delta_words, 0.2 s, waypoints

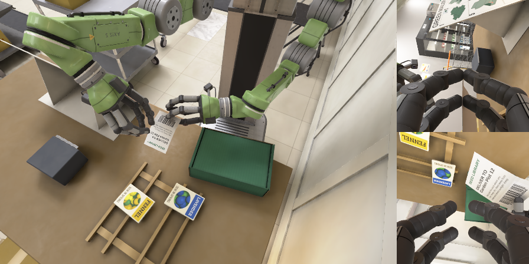R -141 439 300, 53 81 -25, 25 12 96, 13, tips 19 -14 147, 18 15 147, -18 14 147, -18 -14 147. L -84 503 397, -100 8 -6, 7 99 14, 0, tips 18 7 146, 18 -6 146, -18 -7 146, -18 7 146. Base. Camera 1460, 0 84 54, 100 0 0

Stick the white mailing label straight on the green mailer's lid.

R right 0 close 1t500499501i500500500m500500500r500500500 L right 0 tipaway 0t500499499i500503498m500504498r500496498 B471525502
